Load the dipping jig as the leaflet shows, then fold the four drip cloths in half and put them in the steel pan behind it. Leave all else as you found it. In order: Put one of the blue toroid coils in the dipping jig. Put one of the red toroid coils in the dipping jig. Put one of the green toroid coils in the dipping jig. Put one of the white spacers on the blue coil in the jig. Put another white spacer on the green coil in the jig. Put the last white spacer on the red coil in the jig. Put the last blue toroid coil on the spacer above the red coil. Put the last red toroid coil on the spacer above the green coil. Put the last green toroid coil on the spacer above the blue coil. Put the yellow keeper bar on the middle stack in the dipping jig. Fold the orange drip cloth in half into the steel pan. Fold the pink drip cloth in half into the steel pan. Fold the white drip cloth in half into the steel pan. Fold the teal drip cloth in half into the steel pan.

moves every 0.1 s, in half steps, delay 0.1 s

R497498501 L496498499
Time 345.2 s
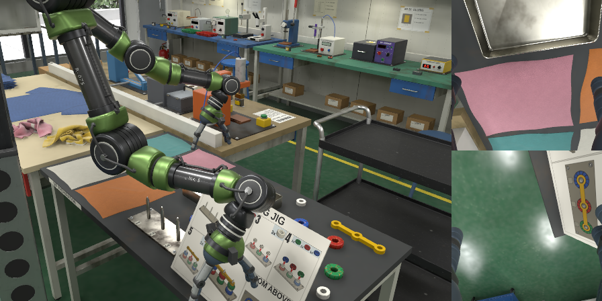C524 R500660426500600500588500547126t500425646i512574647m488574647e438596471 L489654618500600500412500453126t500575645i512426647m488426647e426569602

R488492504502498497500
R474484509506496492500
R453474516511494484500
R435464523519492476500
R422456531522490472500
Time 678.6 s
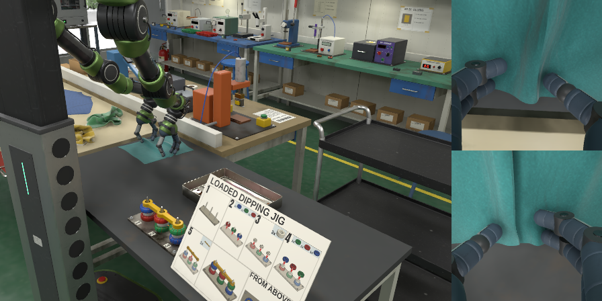C524 R438696691501600499576500565035t500466646i512515647m488521647e437600627 L405697729500600500424500435038t500523645i512474646m488461646e374600678

Ri500494499m500493499 L496500495498500499500t500496500i500504500
Ri500493499m500496499 L495502494t500496500i500504500m500508500
Rm500498499 Lm500508499
R497500493i500495500 Lt500497499i500504499m500509499
Ri500495500 Lt500497499
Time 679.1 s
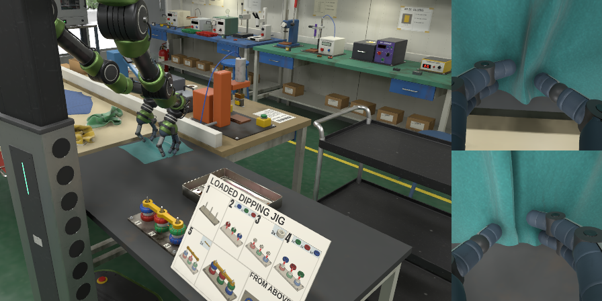C524 R438696691501600500576499565030t500466646i512508646m488519647e437600627 L405697730502600500424501435026t500516643i512482645m488464646e374599678

R499502494i500495500 Li500503500m500509500
Ri500495500
Rt500504499i500499499m500497499 L494502491t500498500
Rt500508498i500497498m500495498 Li500502500m500509499
Rt500511498i500495497m500492498
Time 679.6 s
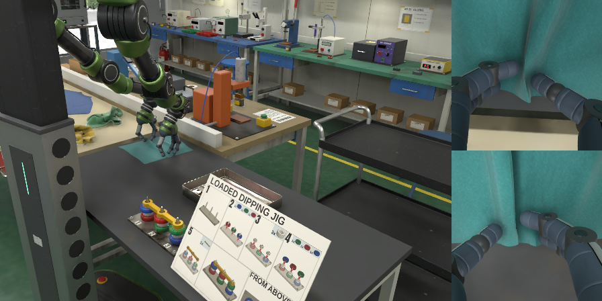C524 R438696691501600499576500565026t500467646i512502647m488518647e437600627 L405697730502600500424502435020t500513642i512485645m488466646e374600678

Ri500496498 Lt500499500
Ri500496499 Lt500499500i500501500m500510499
Rt500506499m500496499 Li500501500
R499500494i500496499 Lt500499500
Rm500497500 L494500491t500499500i500502500
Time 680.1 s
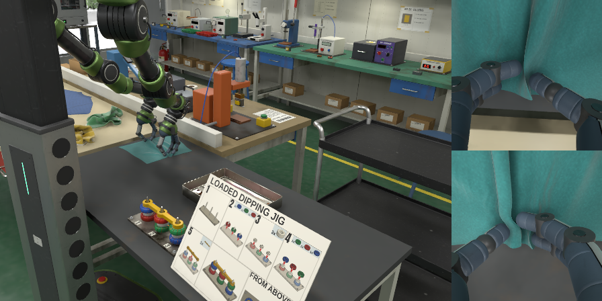C524 R438697691501600499576500565013t500475644i512499645m488511645e437600627 L405697730502600501424502435017t500511643i512487645m488468646e374599678

R501502496t500505499m500497500 Lm500509499
Rt500505499i500495498 L494502491t500499500
Rt500506499 Lt500498500i500501500m500507499
R501500496 Li500501500
Rm500499500 Lt500498500i500502500m500507500
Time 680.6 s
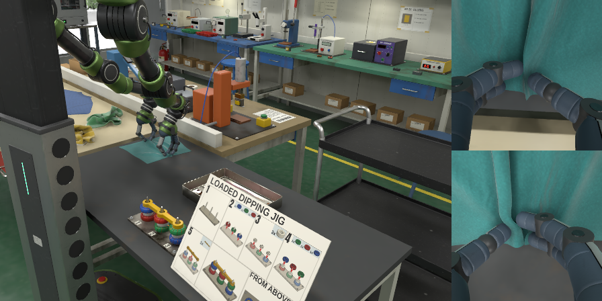C524 R438697691501600499576500565010t500476644i512499645m488508645e438599628 L405697730502600500424501435012t500509643i512489645m488472646e374599679

hold
Rm500499500
Lt500498500i500502500m500508499
hold
R501502496
Lt500498499i500502499
Lm500509499
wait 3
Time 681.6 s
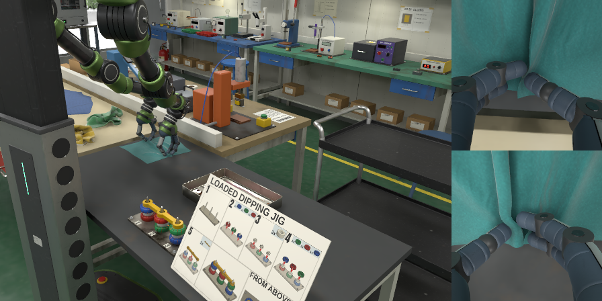C524 R438697691500600499576500565010t500476644i512499645m488508645e438599627 L405697730502600500424502435006t500506642i512491645m488474646e374599679

hold
R501500496
L494500491
hold
R501498496
L495498494i500502500
R501496496m500498500 Lt500498500
Rt500506499 L496496495
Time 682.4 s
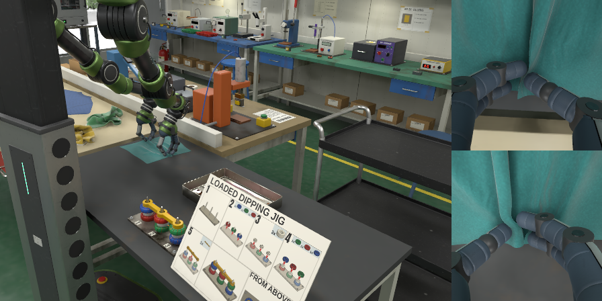C524 R438697690501600499576500565010t500477644i512499646m488507645e437600627 L405697729501600500424501435004t500506642i512491645m488478646e373600678

R499494497 L496494495i500503499m500503499
R499492497 L497492493t500498499m500504499
R499490497t500506498m500499499 L498488496t500497499i500504499
R501488496m500499499 L498486496
R501486496t500505499 L499484497
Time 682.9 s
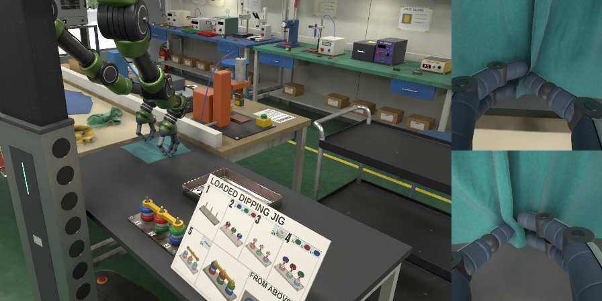C524 R438696691501600499576500565007t500479644i512499646m488506645e437601626 L405696729501600499424500435001t500505642i512492645m488483645e373601677

R499484494m500499500 L498484496m500501500
R498482496 L499482497i500504499
R498482496m500499500 L499482497
R499486497t500502499m500499500 L499484497m500501500
Lt500497499
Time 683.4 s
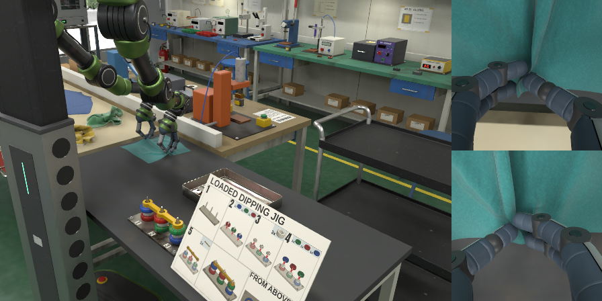C524 R438693690501600500576500565001t500483643i512496644m488505644e437604623 L405693729501600499424500435000t500505643i512492646m488484645e371603675

hold
Li500504498
Rt500502500 Li500505498
Lm500501500
R499494497 L498494496
R499484497m500499500e502484504 L498486496e504482505
R499470497t500502499e502468504 L498470496e504466505
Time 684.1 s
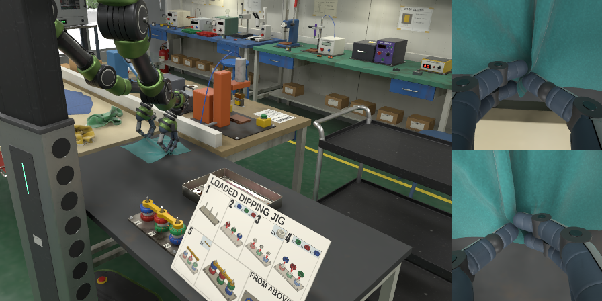C524 R438692690501600499576500565000t500483644i512496644m488504644e437604623 L405692729501600499424500435000t500504643i512492646m488485645e371604675

R499452497e502452504 L499452497t500496499e504450505
R501438496e500448500 L499438497e502446501
R501432496e501448498 L501432496e500446500
R501436496e500446500 L499434497m500501500e502444501
R499444497e501442506 L499444497i500506498e504442505
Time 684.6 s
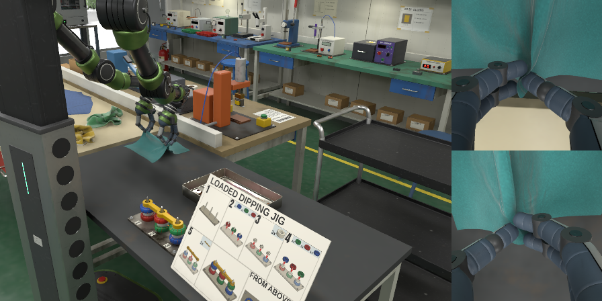C524 R438683690501600500576500565000t500483643i512496644m488503644e436597622 L405683729501600500424501435000t500504643i512492646m488485645e370597674

R499448497e503442507 L499448497e504442505
R499448497e501442506 L499448497e504442505
R499446497e501442506 L499446497e504442505
R499446497e501442506 L498446496e504440505
R499444497e501442506 L498444496e504440505
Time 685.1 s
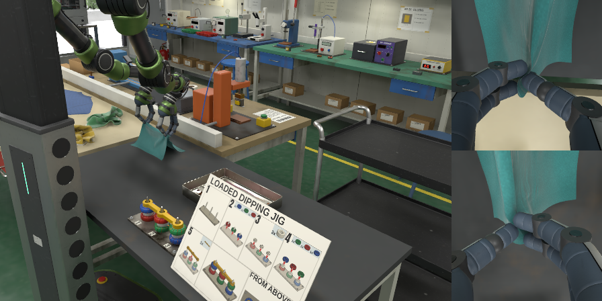C524 R438672690501600499576500565000t500483643i512496644m488503644e436586621 L405672729501600499424500435000t500504643i512492646m488485645e370586674

R499446497e501440506 L498444496e504440505
R499446497e503440507 L499446497e505440506
R499454497e503438509 L499452497e508436510
R499466497e503442514 L499466497e511440512
Re504460512 L499480497t500496499e509458511
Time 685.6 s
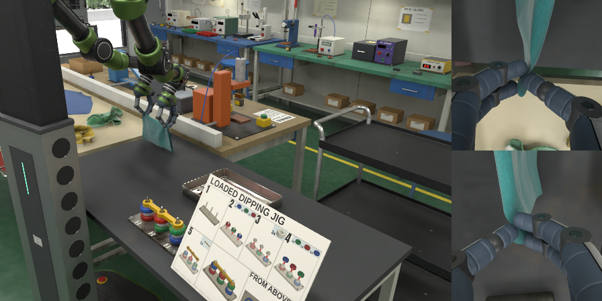C524 R438661690501600500576500565000t500483643i512496644m488503644e436575622 L405661729501600500424500435000t500504643i512492646m488485645e370575674

Le506478509
R501496496 Lm500501500
Lt500495498i500507498
Lm500502500
hold
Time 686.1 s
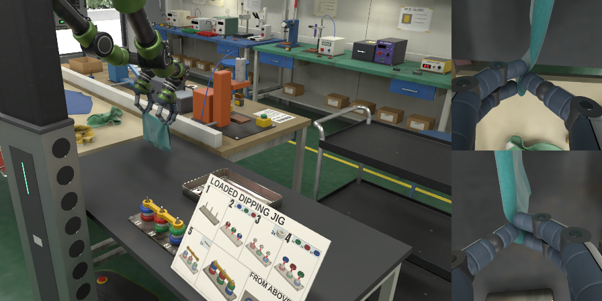C524 R438659691501600499576500565000t500483643i512496644m488503644e437571623 L405659729501600499424500435000t500503644i512491646m488485645e371571675

Li500508497
hold
hold
Lm500502499
hold
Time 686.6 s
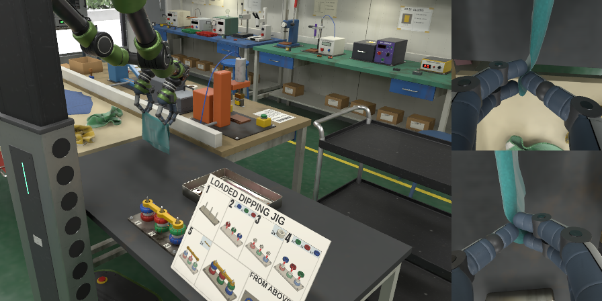C524 R438659690501600499576500565000t500483643i512496644m488503644e437571622 L405659729501600499424500435000t500504644i512492647m488486645e371571675

hold
hold
hold
hold
hold
